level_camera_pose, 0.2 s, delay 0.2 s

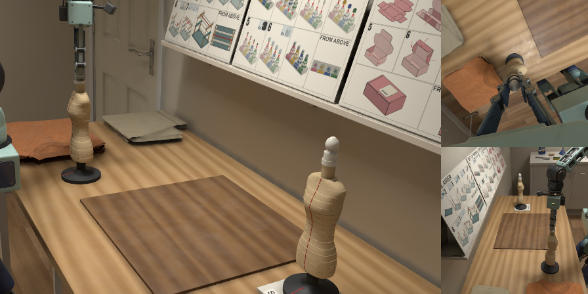R -359 319 1458, -1 100 0, 31 0 -95, 24. Base. Camera 634, 2 33 94, 100 -7 0
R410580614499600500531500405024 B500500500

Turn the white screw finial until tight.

R410580614499600500446500416019
